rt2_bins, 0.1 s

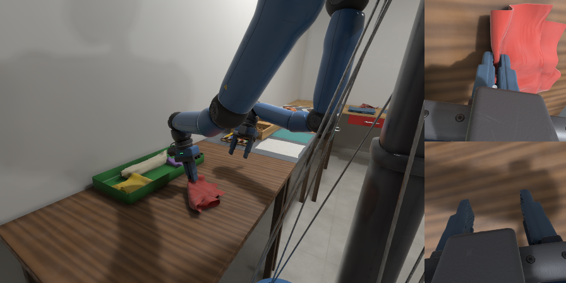R 379 -202 101, 0 58 -82, 100 0 0, 59. L 465 9 44, -32 0 -95, -95 0 32, 8. Base. Camera -2 626 456, 50 -80 -32, -84 -54 4

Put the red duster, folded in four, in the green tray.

0 128 128 128 128 128 128 94 130 128 124 128 130 128 244 128 128 128
